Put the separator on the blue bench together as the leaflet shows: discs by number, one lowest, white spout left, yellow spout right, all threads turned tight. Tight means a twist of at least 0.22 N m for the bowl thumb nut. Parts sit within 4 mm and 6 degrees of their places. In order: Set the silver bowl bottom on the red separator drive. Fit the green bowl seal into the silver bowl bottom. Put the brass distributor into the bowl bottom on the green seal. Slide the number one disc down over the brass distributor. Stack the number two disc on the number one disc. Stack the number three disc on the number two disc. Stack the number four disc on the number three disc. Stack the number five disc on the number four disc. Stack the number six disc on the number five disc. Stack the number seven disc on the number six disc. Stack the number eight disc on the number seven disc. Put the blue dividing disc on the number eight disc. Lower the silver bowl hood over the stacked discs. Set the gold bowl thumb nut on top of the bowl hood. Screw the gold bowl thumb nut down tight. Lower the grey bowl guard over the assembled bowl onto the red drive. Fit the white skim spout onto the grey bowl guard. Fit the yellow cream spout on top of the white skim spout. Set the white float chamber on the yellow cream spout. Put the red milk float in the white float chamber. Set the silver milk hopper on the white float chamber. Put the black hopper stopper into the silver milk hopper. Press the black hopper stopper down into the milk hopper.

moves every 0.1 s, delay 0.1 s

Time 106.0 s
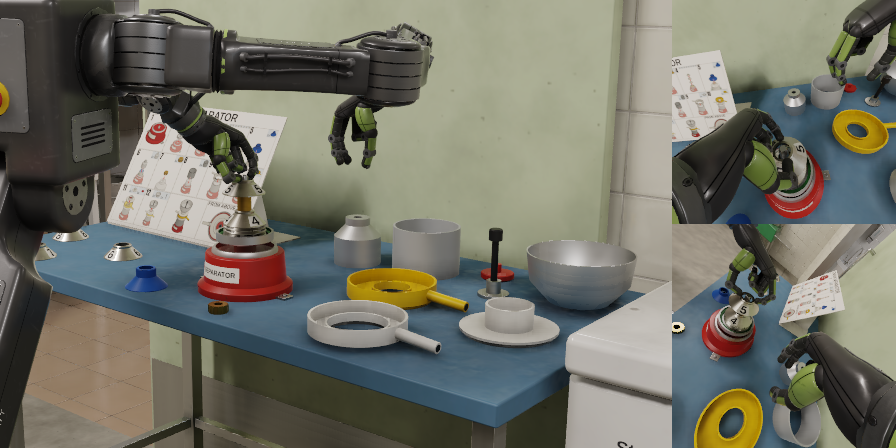C512 R511568695500600500431500572038t515520624i524574625m506573625r490540566l479539559e519524605 L464582696542589481457501410018t517477607i518432608m507455562r490458556l478458551e358534702

L498515499
L498517499500500500500
L499515499
L499510499
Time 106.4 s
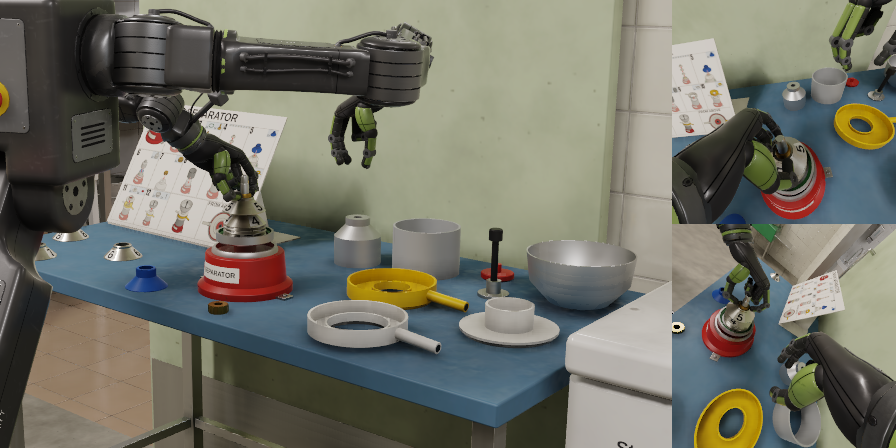C512 R511568695500600500431500572038t515520624i524574625m506573625r490540566l479539559e519524605 L464590696542589481457501410018t517477607i518432608m507455562r490458556l478458551e358538701

L499505499
hold
hold
hold
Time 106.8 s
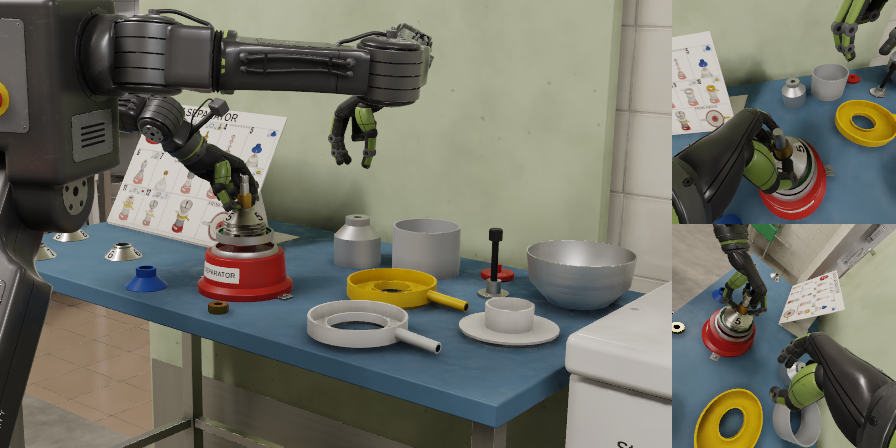C512 R511568695500600500431500572038t515520624i524574625m506573625r490540566l479539559e519524605 L464593696542589481457501410018t517477607i518432608m507455562r490458556l478458551e359540700

Lt500496498i500505498
L498498500t501500500i500501500
L498497500t500502500i500498500
L499495499t499505500i500495500
L499491499i499493500m500501503r500501502l500501501
